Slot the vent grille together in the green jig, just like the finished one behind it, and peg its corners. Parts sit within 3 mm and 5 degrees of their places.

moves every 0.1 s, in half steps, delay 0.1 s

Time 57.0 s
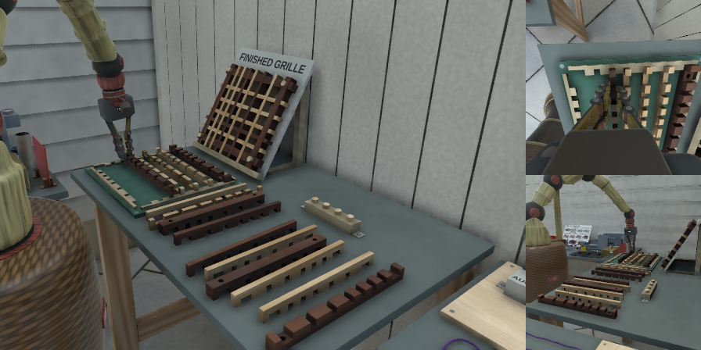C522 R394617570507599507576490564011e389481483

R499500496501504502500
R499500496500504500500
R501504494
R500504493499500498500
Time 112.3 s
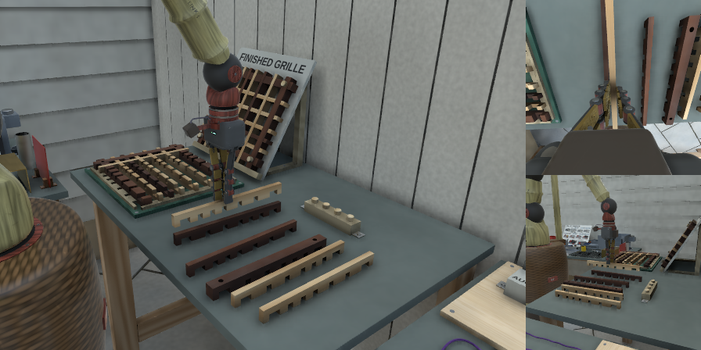C522 R476606481502600498564498423011e428455435

R430496587
R432498586
R432498586
R432498586
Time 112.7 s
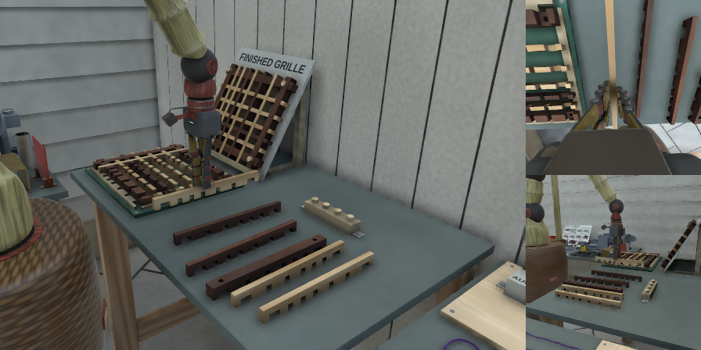C522 R461605500502600498564498423011e422457445

R430498587
R429498586
R432498586
R432498586
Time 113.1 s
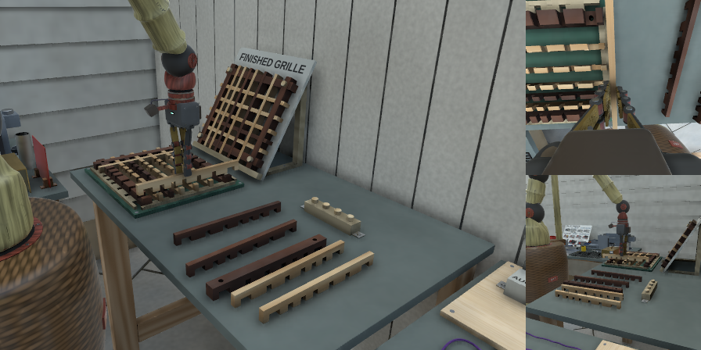C522 R447605519502600499564498423011e415460454

R432496586
R432496586
R430498585
R429498586
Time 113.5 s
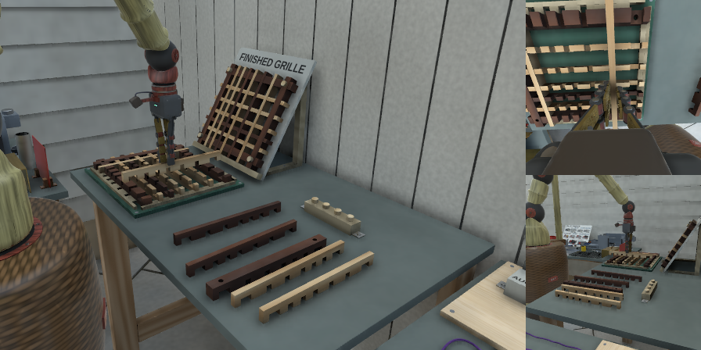C522 R430605541501600499564498423011e409465465

R430498585
R433500585
R435500581
R443504568
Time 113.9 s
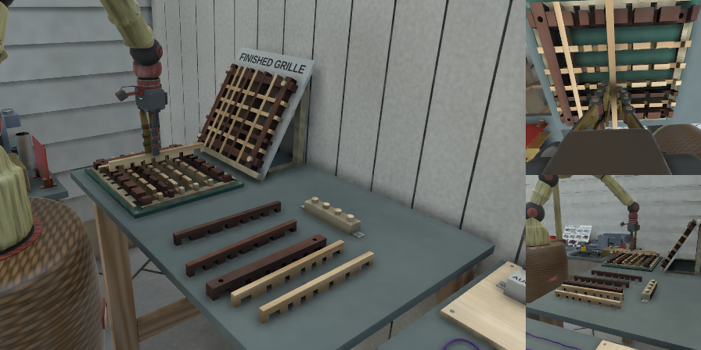C522 R417606557501600499564498423011e402473475

R455506554
R472512533
R484512516
R494508505
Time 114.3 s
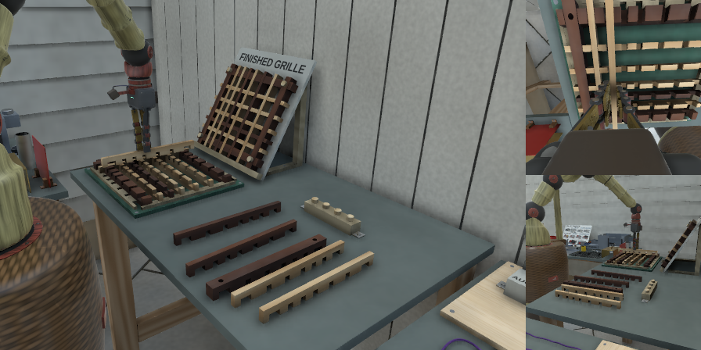C522 R411609566501600499564498423011e399478481

hold
hold
hold
R499498496
R499504496
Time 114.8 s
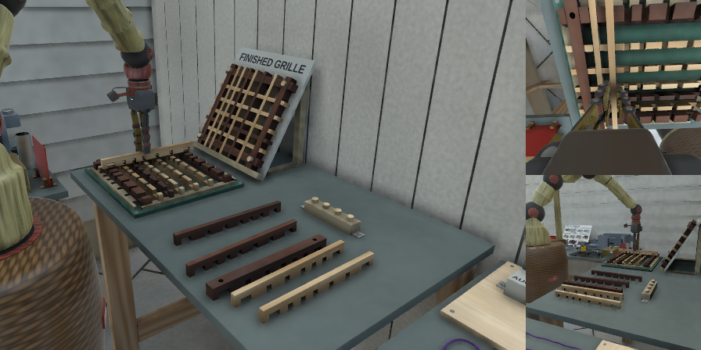C522 R410609566501600500564499423011e399478481

R499508496
R498508497
R499506498
R498508497
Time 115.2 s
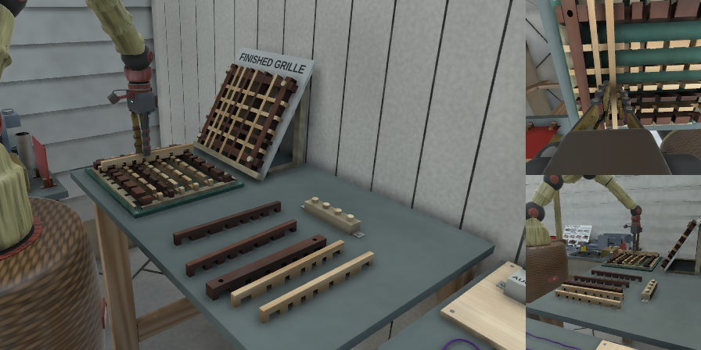C522 R410612566501600500564499423011e399480482

R499510496
R499510496
R499510496
R498510497
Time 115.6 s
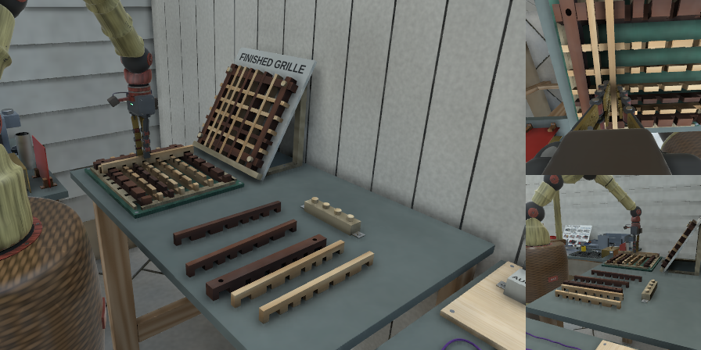C522 R410613566501600500564499423011e399481483

R498508497
R497506500
R499506496
Re504502512
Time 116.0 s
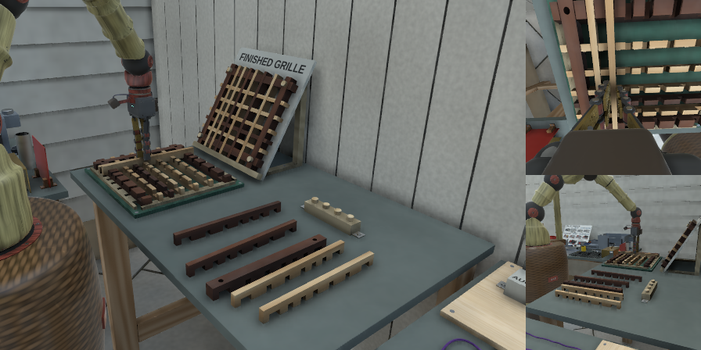C522 R410615566501600499564499423011e399482483

R499502496
R498500497
R498500497
R499498496
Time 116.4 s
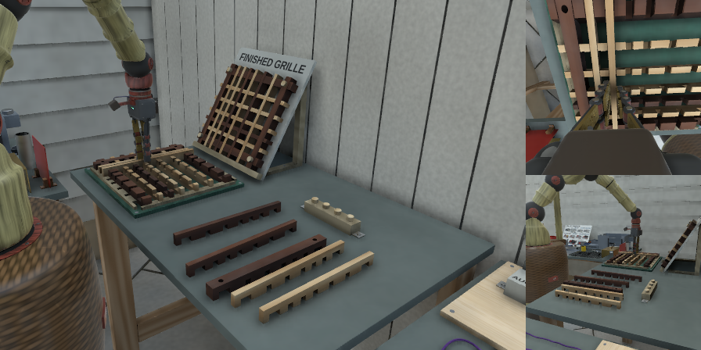C522 R410616566501600500564499423011e399481484

R499500496
R499502496
hold
hold
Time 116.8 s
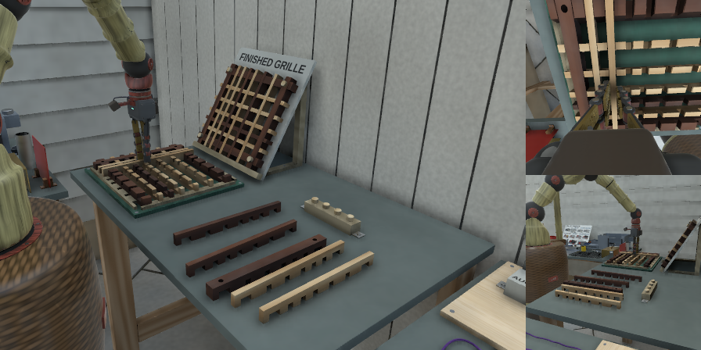C522 R410616566501600500564499423011e399482484

R498498497500500500510
R498494497500500500507
R498482497
R501472494
R508476484
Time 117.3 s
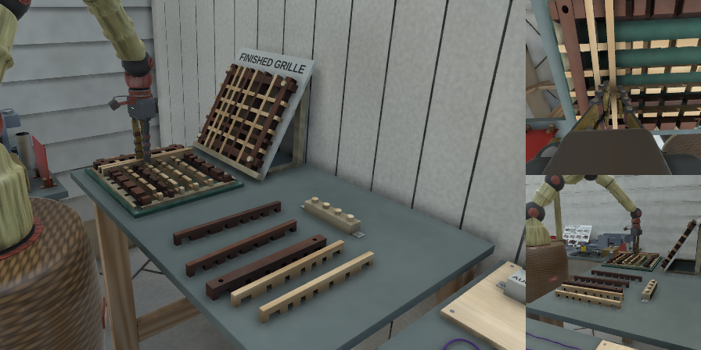C522 R410614566501600500564499423016e399480483

R517492476
R512506482
R503514493
R498514497
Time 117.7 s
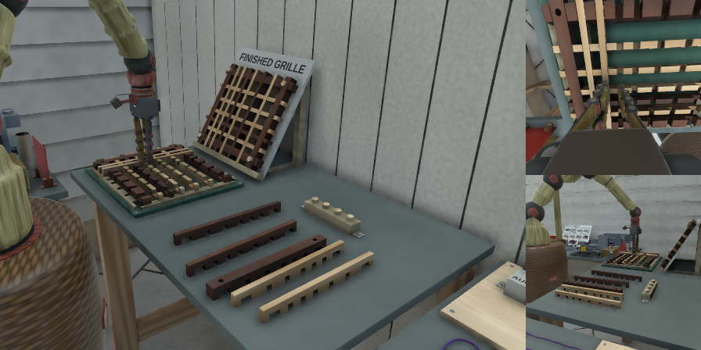C522 R413615563501600500564500423018e401479482

R499506498
R499500498
R499502496
R499504496
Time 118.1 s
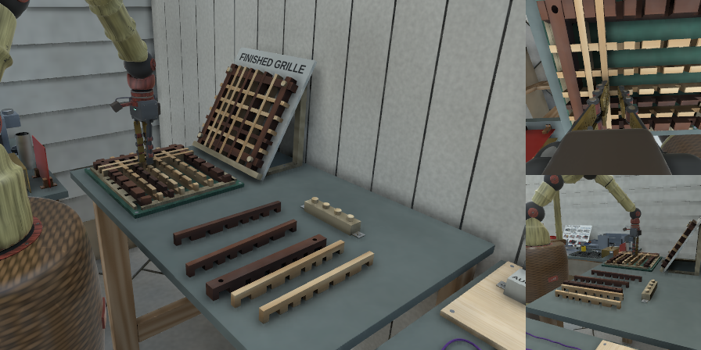C522 R413616563501600500564500423018e401480482

hold
R499506496
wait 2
R501488494499500498506
R505472486
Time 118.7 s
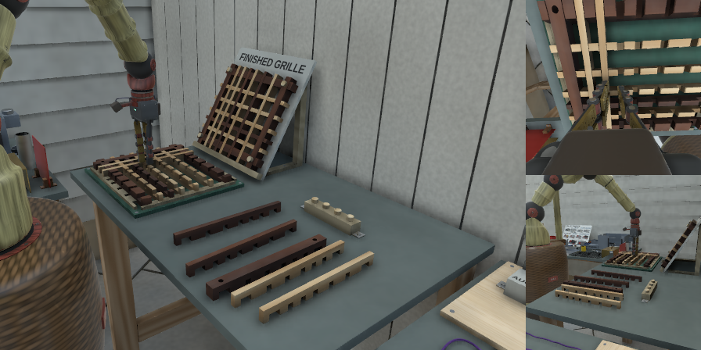C522 R413616563501600500564500423018e401480482

R523456464
R541456434
R555466416
R560480412
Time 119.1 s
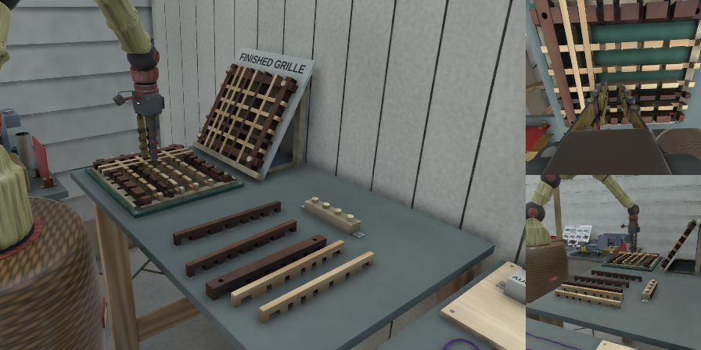C522 R421608551501600500564500423024e404470472

R562490411
R560496412499498498500
R561498410
R561496410
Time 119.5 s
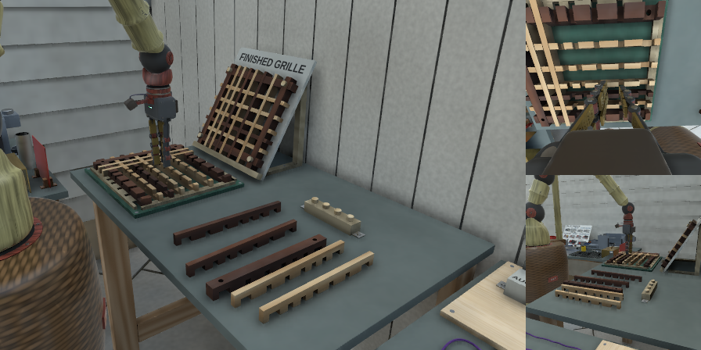C522 R434607532501600500564500423024e410463462

R562496408
R562496408498498501500
R562496411
R562496411
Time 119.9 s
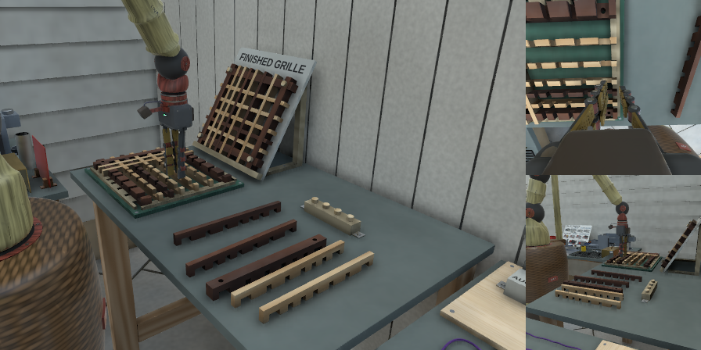C522 R448607513500600500565500424024e417459452

R561498410
R561496410498498497500
R561496410
R561498410
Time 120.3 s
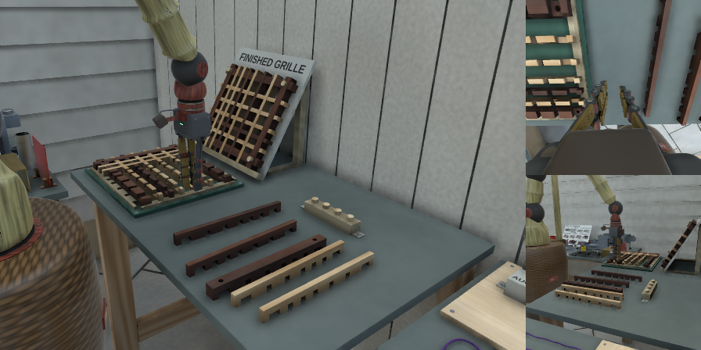C522 R461607494501600500566500425024e422456442

R563498410
R563498410
R563496410499498498500
R562500411
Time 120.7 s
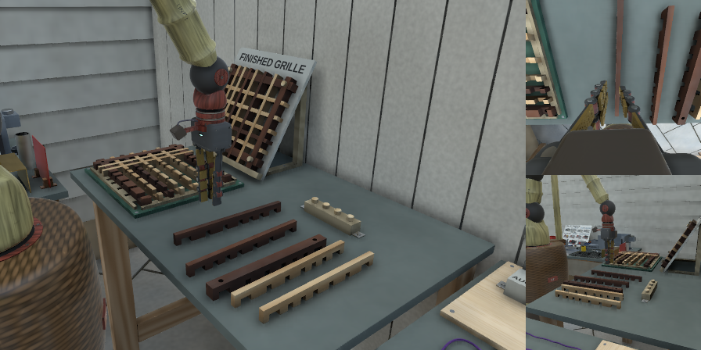C522 R475607475500600500566500425024e429454432

R560506412
R558512416
R547522432
R535530450
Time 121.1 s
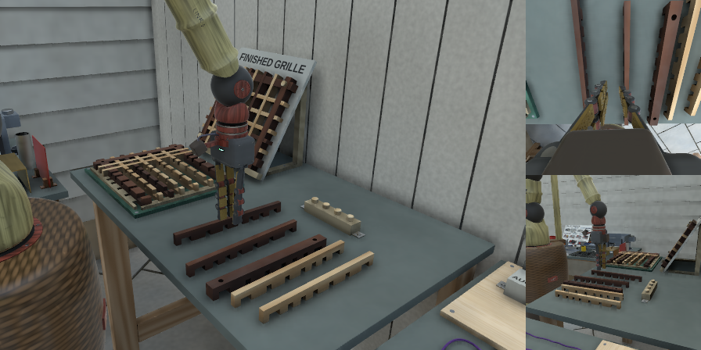C522 R487611458500600500566500425024e436456426

R519530472
R506522488
R500510497
hold
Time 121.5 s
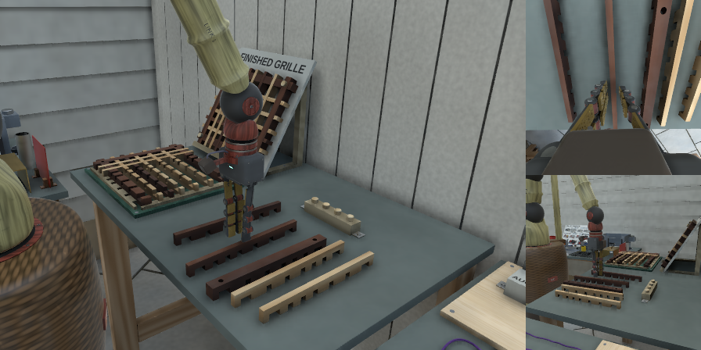C522 R490616454501600499566499425024e440459426

hold
hold
R500512497
R499522498
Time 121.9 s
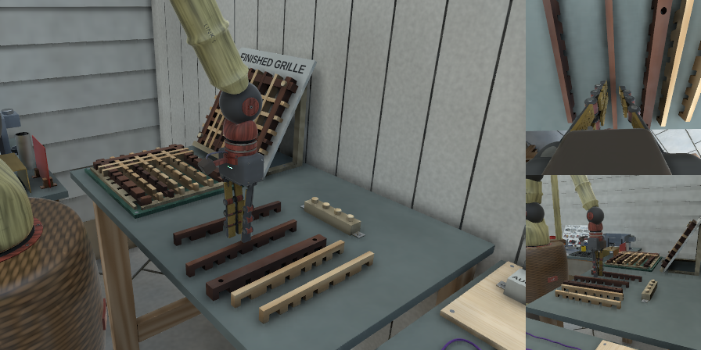C522 R490617454501600499566499425024e441459427

R499522498
R499512498
hold
hold
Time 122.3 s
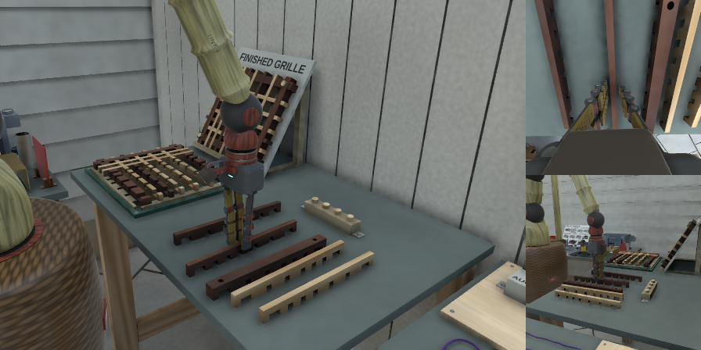C522 R490621454501600499566499425024e443462428

hold
R500498497500500500476
hold
R499496498
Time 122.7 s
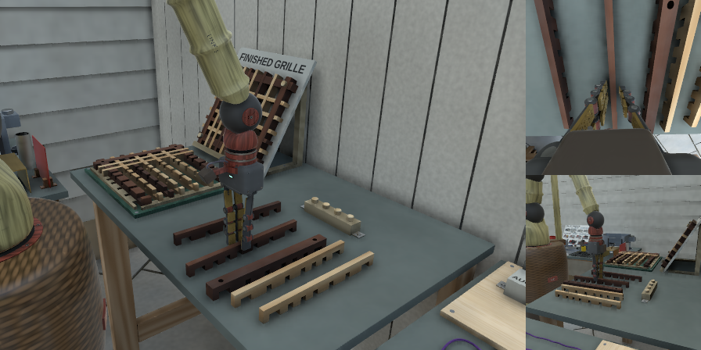C522 R490621454501600499566499425024e443462428

hold
hold
hold
hold
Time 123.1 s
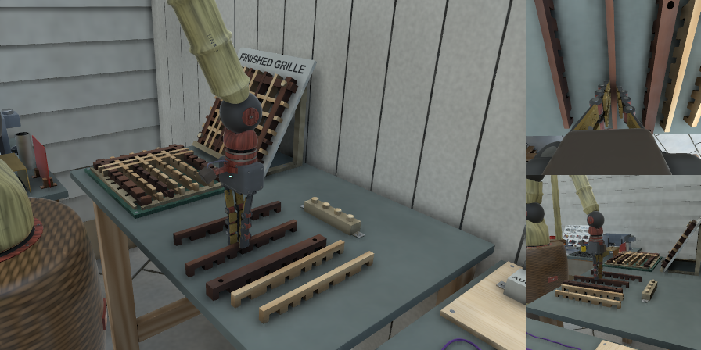C522 R490621454501600499566499425012e443462428

hold
hold
hold
R499480498
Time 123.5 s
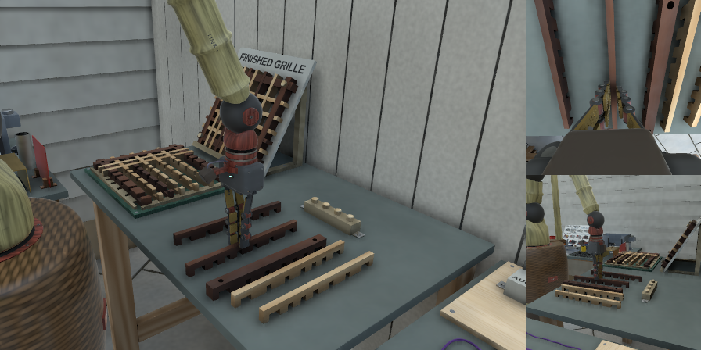C522 R490621454501600499566499425011e443462428

R496462501
R484440516
R471434535
R456444559
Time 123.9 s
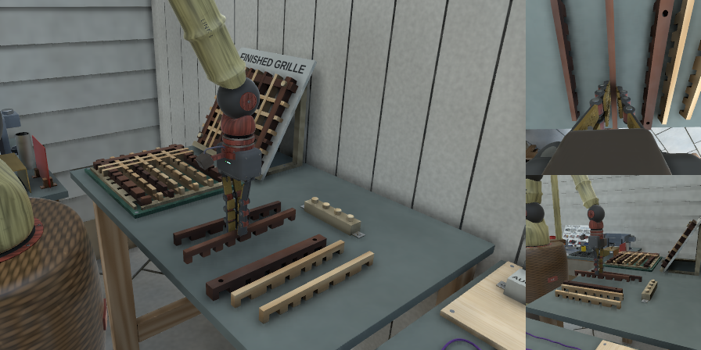C522 R487610458501600499566498425011e435455426

R445466577
R439484586
R439492586
R438494584
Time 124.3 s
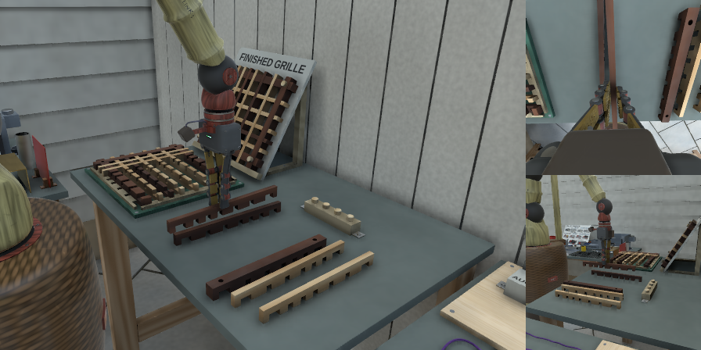C522 R475606476502600498566497425011e427454433

R438496584504502502500
R436498586
R436498586
R437498587
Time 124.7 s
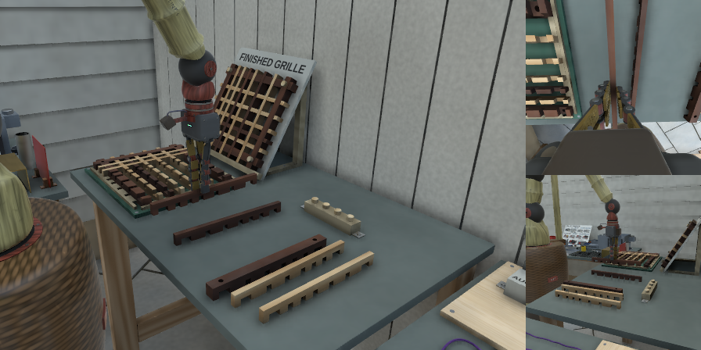C522 R460605497501600499566498425011e421455442

R437498587501502502500
R438498584
R438498584
R436498586
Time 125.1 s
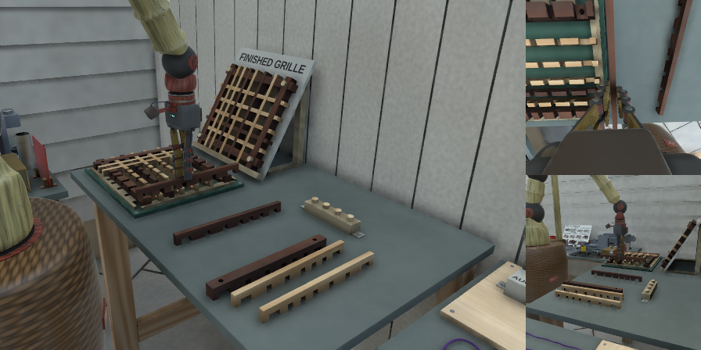C522 R448605514501600499565498424011e416458452

R436498586503502500500
R437498587
R439498586
R439498586
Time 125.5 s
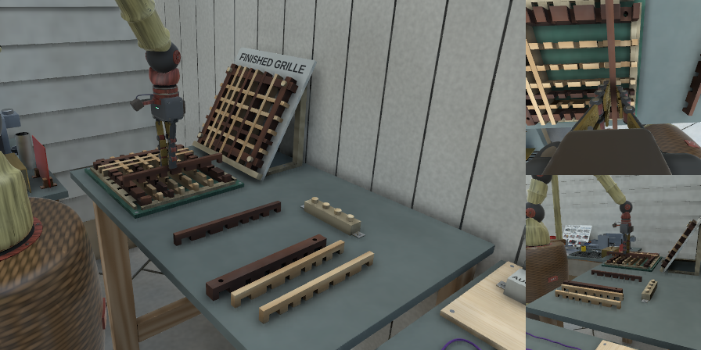C522 R435605533502600499564498423011e410463462

R438498584501502502500
R438498582
R441500579
R450504568
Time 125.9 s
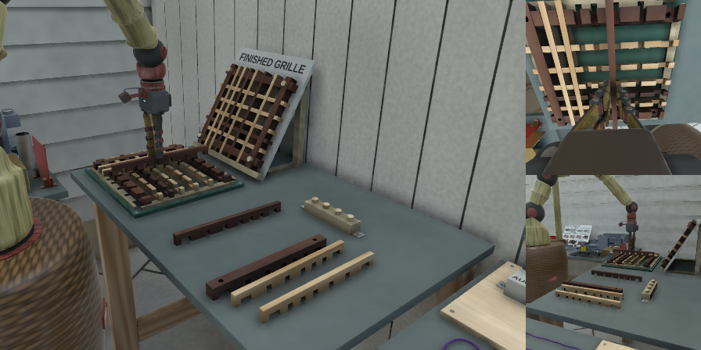C522 R422606551501600499564498423011e404470472

R460508554
R473512531
R486512515
hold
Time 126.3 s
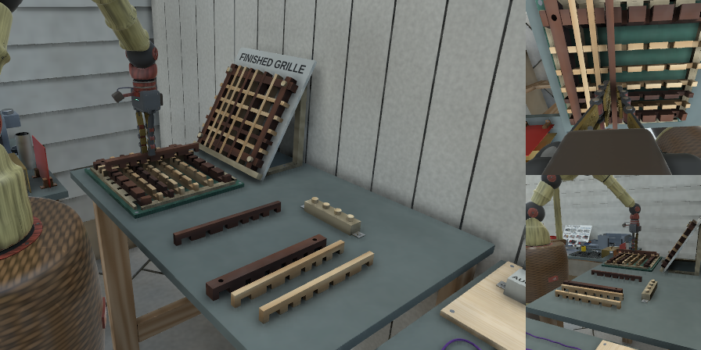C522 R416609560501600499564499423011e402475478

R499500498
hold
hold
R499498498
R499502496
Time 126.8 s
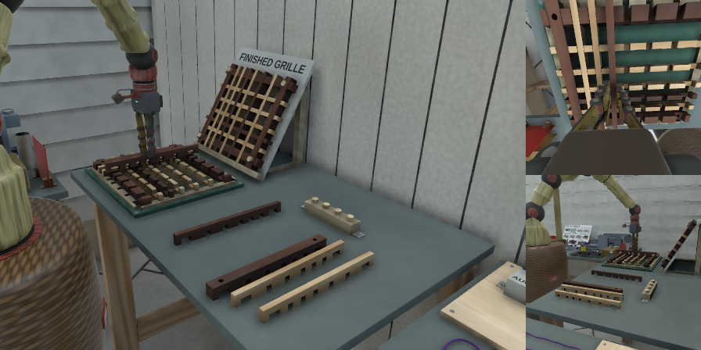C522 R416609560501600499564499423011e402475478

R499506496
R498508497
R499508498
R499508498
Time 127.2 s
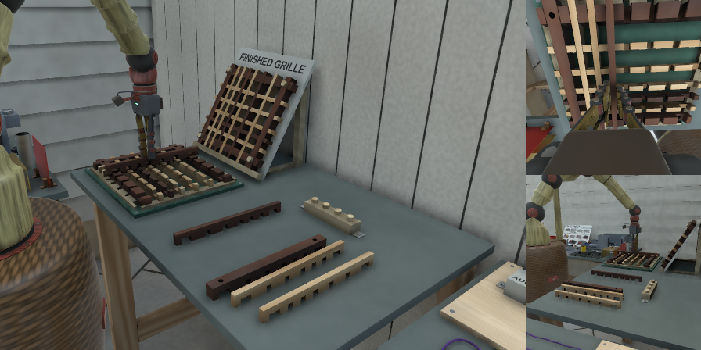C522 R416611560501600500564499423011e402476479

R500510497
R499510496
R499510496
R498508497
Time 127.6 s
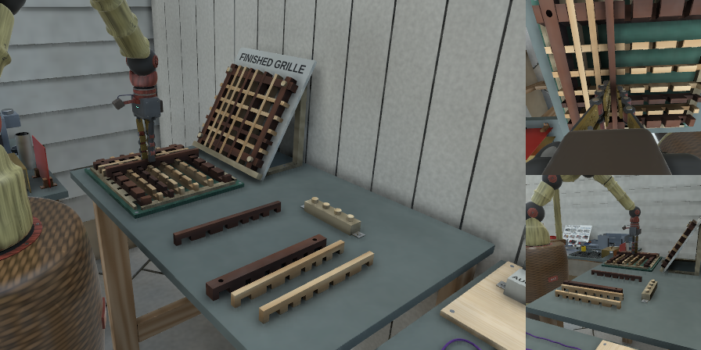C522 R416614560501600500564499423011e402478480

R497504500
R497502500
R499500496
R501500494
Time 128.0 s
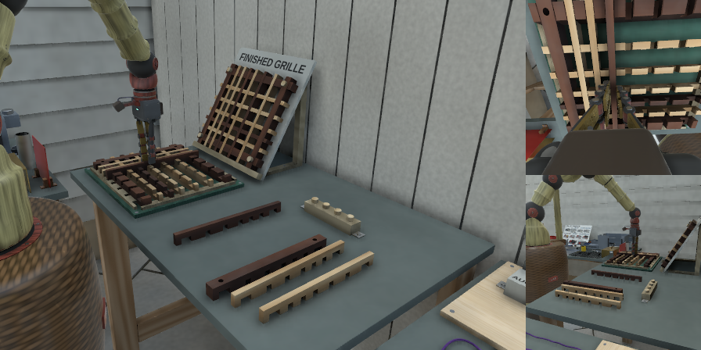C522 R415615560501600499563499423011e402478480

R499500496
R499502498
R498502497
R499504496
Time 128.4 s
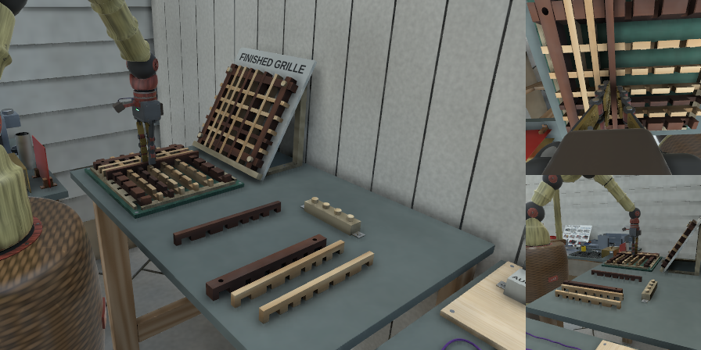C522 R416616560501600500564499423011e402479481

hold
R498502497
hold
hold
